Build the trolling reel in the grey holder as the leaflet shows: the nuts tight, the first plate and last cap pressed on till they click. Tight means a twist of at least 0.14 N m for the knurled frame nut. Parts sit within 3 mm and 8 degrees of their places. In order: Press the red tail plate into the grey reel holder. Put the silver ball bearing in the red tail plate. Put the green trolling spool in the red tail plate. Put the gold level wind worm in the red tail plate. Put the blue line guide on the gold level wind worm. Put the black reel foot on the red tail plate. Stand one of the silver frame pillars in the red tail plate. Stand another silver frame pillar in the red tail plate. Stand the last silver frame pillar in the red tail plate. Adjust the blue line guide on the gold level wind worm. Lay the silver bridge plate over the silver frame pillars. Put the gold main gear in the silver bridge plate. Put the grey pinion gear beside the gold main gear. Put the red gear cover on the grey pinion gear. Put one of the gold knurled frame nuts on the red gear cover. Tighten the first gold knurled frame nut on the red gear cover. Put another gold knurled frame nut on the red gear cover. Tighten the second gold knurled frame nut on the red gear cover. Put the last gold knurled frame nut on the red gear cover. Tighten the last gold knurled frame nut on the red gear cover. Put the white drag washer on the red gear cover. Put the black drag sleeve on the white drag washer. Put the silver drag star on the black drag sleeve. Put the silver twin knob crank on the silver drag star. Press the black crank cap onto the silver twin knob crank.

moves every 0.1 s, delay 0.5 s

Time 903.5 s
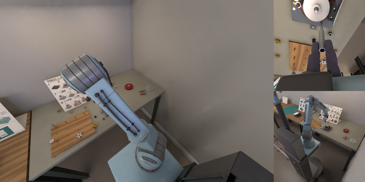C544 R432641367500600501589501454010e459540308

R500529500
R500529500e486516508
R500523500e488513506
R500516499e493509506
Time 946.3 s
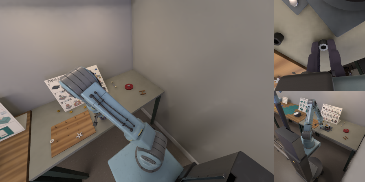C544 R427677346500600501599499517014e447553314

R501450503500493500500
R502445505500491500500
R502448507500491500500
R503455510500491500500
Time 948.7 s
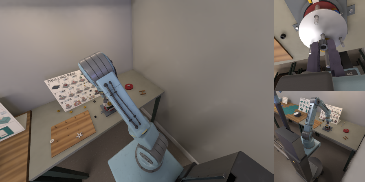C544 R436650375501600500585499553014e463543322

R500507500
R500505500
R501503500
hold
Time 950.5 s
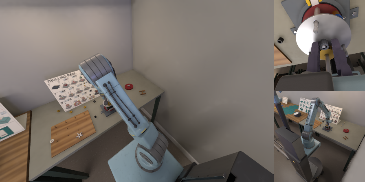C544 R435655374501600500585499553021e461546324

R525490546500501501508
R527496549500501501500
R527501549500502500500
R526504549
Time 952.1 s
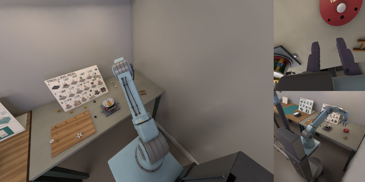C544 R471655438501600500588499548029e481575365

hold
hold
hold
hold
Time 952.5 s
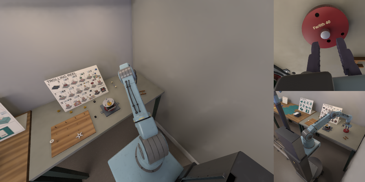C544 R475667445501600500588499547029e483586370

R500504500
R500508500
R500511500500501501500
R500511500
R500509500
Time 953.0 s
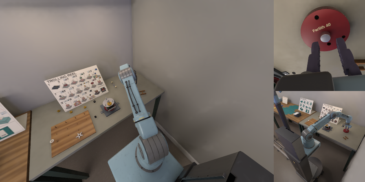C544 R475667445501600500588499547029e483586370

R500505501
R501502501
hold
R501500500
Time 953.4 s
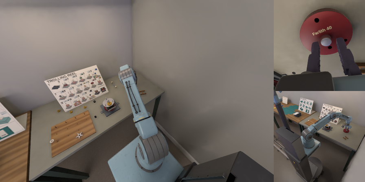C544 R475672445500600500589500546029e484588371

R501500500500500500484
hold
hold
hold
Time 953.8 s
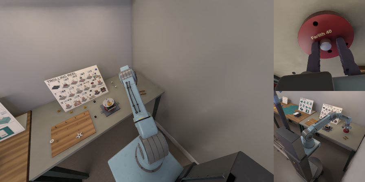C544 R475673446500600500589500546029e484589372

hold
hold
hold
R499500500500500500490
hold
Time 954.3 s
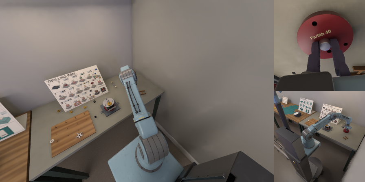C544 R476673446500600500589500546019e484589372

R500500500
hold
hold
R500487500
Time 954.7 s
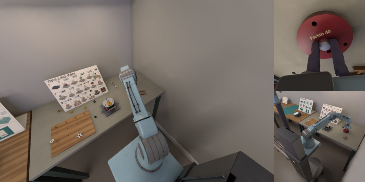C544 R475673446500600500589500546019e484589372

R499473498
R496459493
R492452486
R488451478
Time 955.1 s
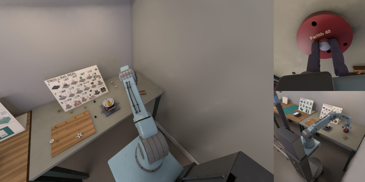C544 R475673446500600500589500546018e484589372

R484454471
R480459464500501499500
R478466460
R476472457499501500500
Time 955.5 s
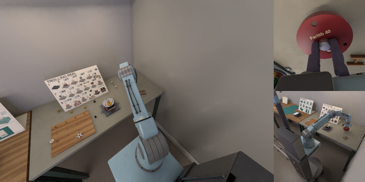C544 R474657443500600501589500546018e483577367

R476476455e488469462
R474480453
R473483452500501500500
R473488452
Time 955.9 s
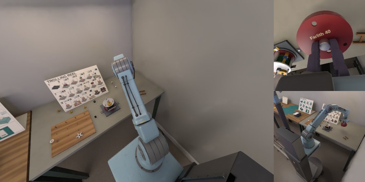C544 R465639428500600501589499545018e479559353

R473492450
R472496450
R472499450500501500500
R475507455
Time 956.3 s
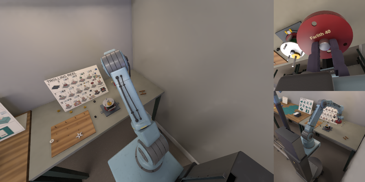C544 R454630408500600501590500544018e474545336

R479514462
R486516476
R493515487
R498509496
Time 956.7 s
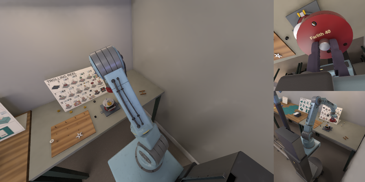C544 R442628386500600501590500543018e472538321

hold
hold
hold
R500503500499500500500
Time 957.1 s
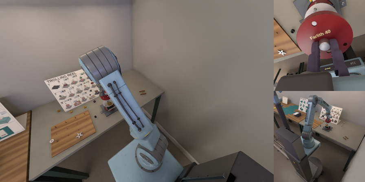C544 R435634375500600501590500543018e469537316

R500507500
R500508501
R500507500
R500508500
R500511500
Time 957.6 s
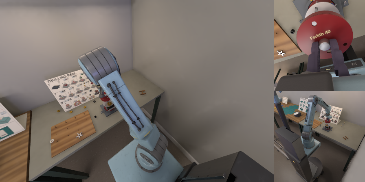C544 R435635375500600500590500543018e468537317

R500510500
R500507500
hold
hold
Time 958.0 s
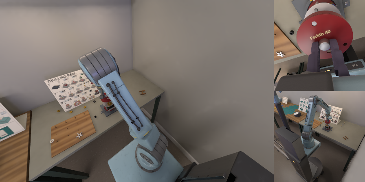C544 R435639375500600500590500543018e467539318

R500500500
hold
R500501500
R500503500
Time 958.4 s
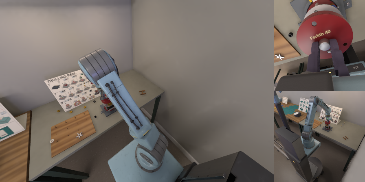C544 R435642375500600500590500543018e466540319

R500507500
R501509500
R500508500500501500500
R500507500
R500507500
R500507500
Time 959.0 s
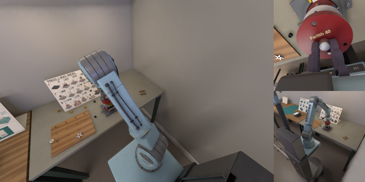C544 R435644375500600500590500543018e465541320

R500508500
R500508500
R500507500
R500506500
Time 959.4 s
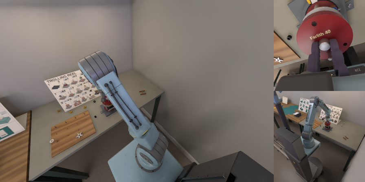C544 R435647375500600500591500542018e464542321

R500505500
hold
hold
hold
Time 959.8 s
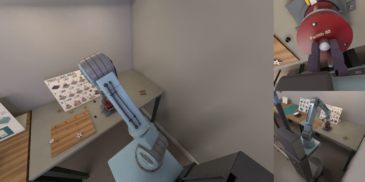C544 R435651375500600500591500542018e463544322

R500500500500500500510
R500500500500500500507
hold
hold
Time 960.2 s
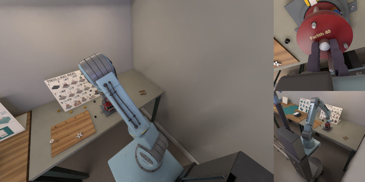C544 R435652375500600500591500542018e462544323

R500499500
R499499499
R498494499
R499485500
R500476500
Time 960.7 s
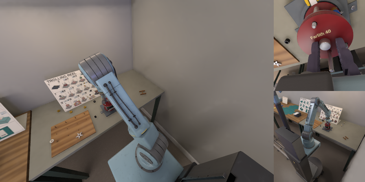C544 R435652375500600500591500542029e462544323

R500470500
R500473500
R500479500
R500489500
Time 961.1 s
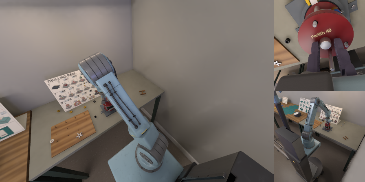C544 R435650374500600500591500542026e463543321

R500495500
R500499500
hold
hold
